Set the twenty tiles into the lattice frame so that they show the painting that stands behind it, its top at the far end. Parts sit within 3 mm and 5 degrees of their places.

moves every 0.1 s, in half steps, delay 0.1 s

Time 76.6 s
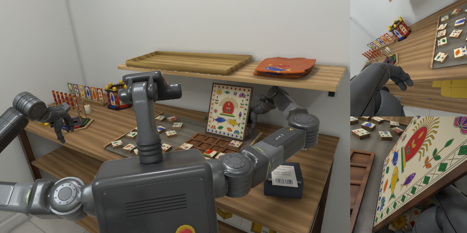C524 R573654539470593481446500584044t515516624i524575625m506575625r490540564l479539558e600615452 L387614477501598518496518402054t515488624i524419625m506419625r490460566l479461559e341610393

R550472495498510498500r500500497
R559486486495514497500r500500497l500500498
R560492482495516497500r500500497l500500498
R559496476497520496500
R552496471499524496500i500492499r500501497l500501498
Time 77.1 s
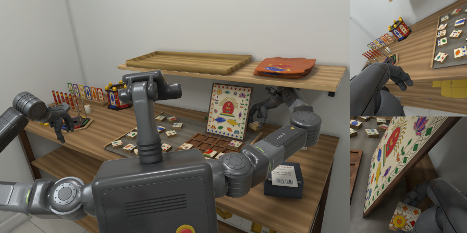C524 R586649538470593481456503590044t515517624i523575625m507575625r490540559l479540554e600613451 L387614477501598518496518402054t515488624i524419625m506419625r490460566l479461559e341610392

R523494461504530497500
R489490451508534497500
R468490444512538498500t502512499r499501499l500501498
R455488440516540498500
R441488435518544496500
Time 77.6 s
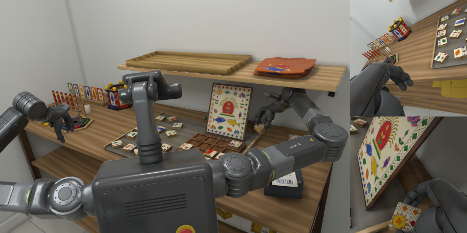C524 R587648527469595496483499599044t515516624i524574626m507575625r490541557l478542551e610616432 L387614477501598518496518402054t515488624i524419625m506419625r490460566l479461559e341610392

R430486433518544496500t502513498i499493499m499495499r500502499
R426486433516544496500
R416490447516540496500
R395496474514530500500
R378502507513516506500
